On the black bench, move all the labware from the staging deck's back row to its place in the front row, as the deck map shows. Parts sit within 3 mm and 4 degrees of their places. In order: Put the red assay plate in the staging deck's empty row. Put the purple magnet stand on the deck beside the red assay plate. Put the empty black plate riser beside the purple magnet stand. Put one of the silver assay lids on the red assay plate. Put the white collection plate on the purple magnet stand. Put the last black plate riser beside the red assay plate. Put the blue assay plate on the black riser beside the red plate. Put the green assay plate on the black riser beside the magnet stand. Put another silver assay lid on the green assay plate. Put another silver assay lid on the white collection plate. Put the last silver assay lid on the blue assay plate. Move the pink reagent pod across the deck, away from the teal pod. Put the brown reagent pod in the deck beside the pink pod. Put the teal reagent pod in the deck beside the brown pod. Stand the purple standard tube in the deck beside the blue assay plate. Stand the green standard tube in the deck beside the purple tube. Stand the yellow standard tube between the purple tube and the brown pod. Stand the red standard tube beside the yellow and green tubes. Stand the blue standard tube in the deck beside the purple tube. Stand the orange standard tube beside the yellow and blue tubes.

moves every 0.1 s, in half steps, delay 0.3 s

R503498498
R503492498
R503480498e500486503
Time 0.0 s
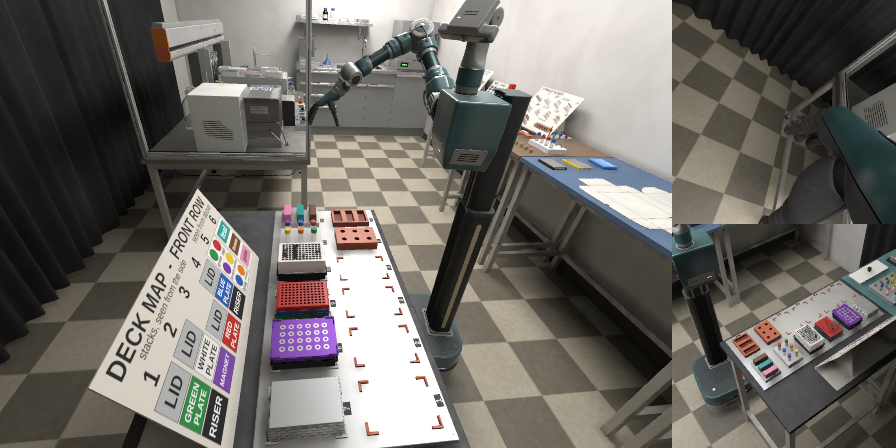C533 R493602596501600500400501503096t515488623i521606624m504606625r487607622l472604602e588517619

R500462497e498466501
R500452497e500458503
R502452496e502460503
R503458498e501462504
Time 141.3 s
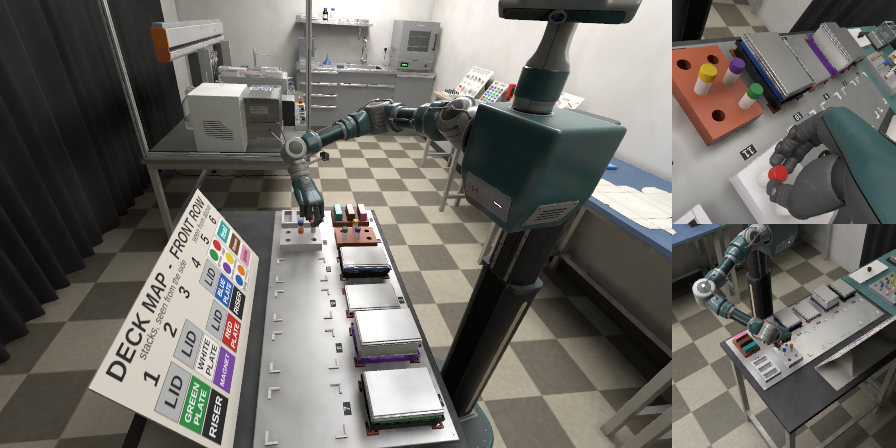C533 R490640459501600500553500415011t515534624i524560625m506560625r490540566l479540559e541571516

R502452499r500500497l500500498
R507438499r500500497l500500498
R528436501
R554444504r500501497l500501498
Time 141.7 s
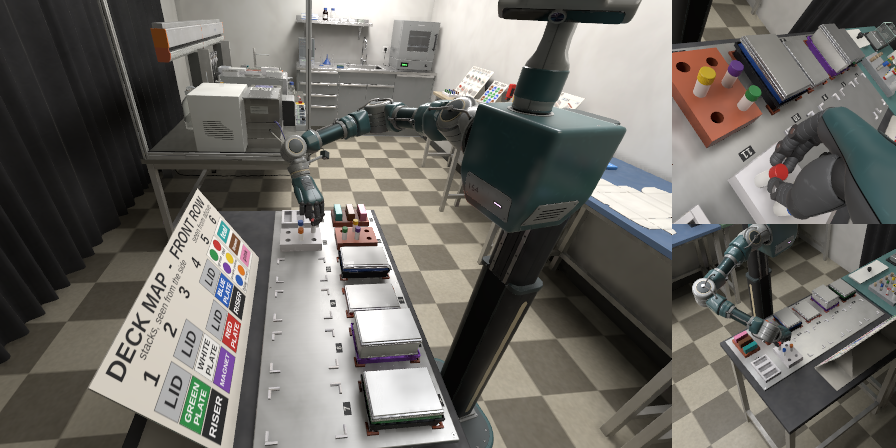C533 R490638459501600500553500415010t515535624i524560625m507561625r490540562l479540556e542570516

R579466507
R593490508
R587514508t500509497i499495498r500501499l500501498
R571530506t501510497i499494498m499495498
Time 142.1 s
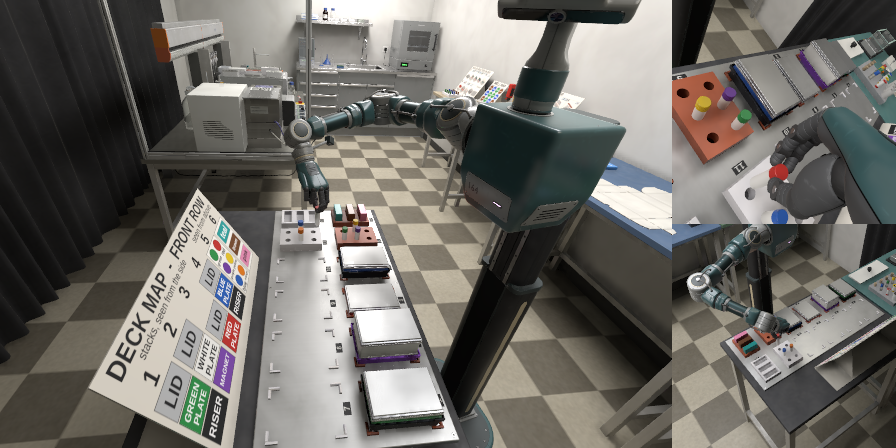C533 R495626459500600500553500415010t515535624i523560625m507561625r490540559l479540553e546563519

R542538502t501509497i499495498r499501499
R518536501t501507498i500497499m500496499r499501499
R506522498r500502499
hold
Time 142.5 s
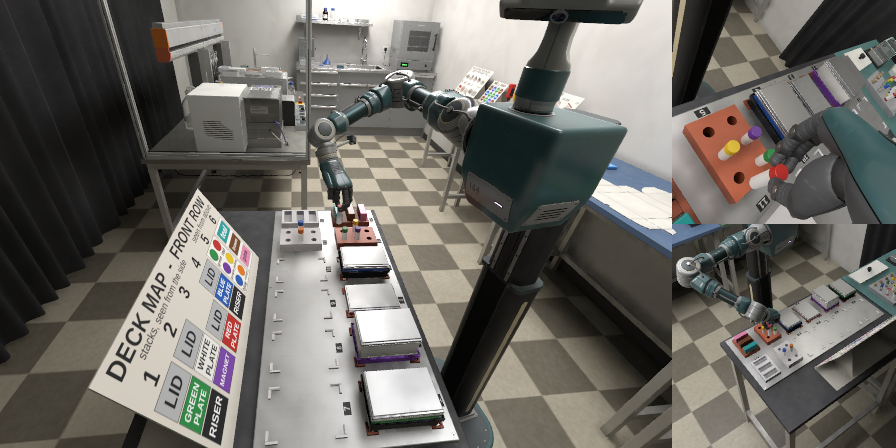C533 R512627461500600500553500415010t515535623i523559625m506561625r490541557l478541551e556550524

Rr500501500
hold
hold
R500502500497500502500
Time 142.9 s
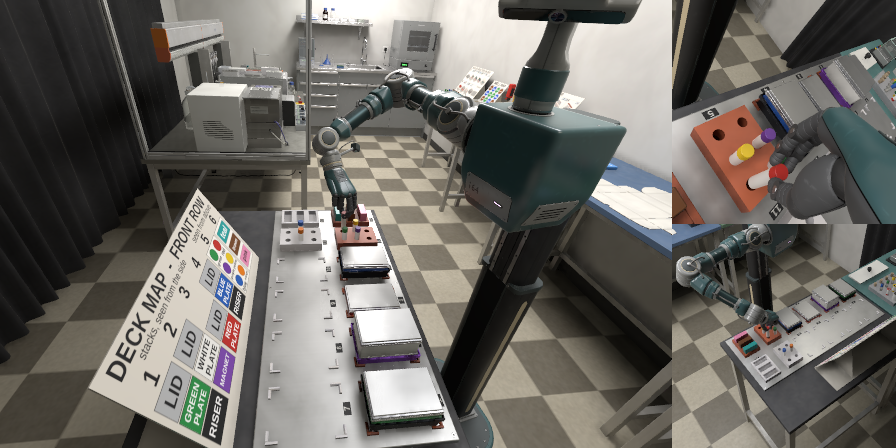C533 R514632461501600500553499415010t515535624i524560625m507561625r490543556l478542551e556550524

R500508503492500503500
R501514502
R503520500
R503526498
R503528498
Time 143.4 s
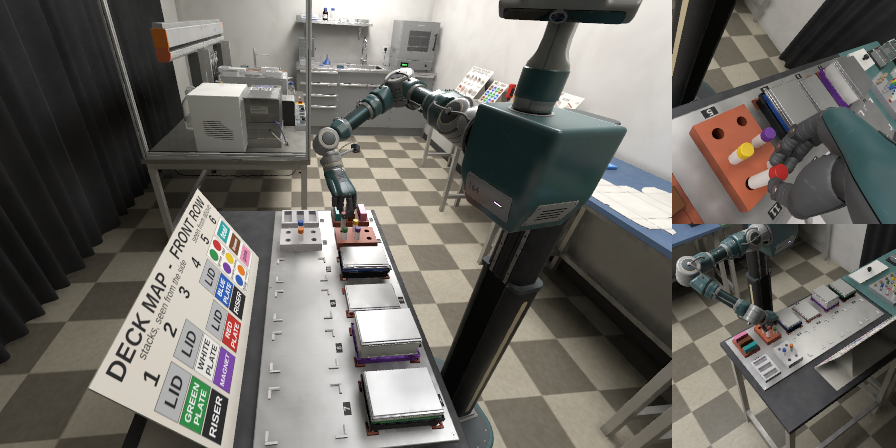C533 R514633461500600497553498415010t515535624i524560625m507561625r490543556l478542551e557550524

R502524499
R502516499
hold
R503502498
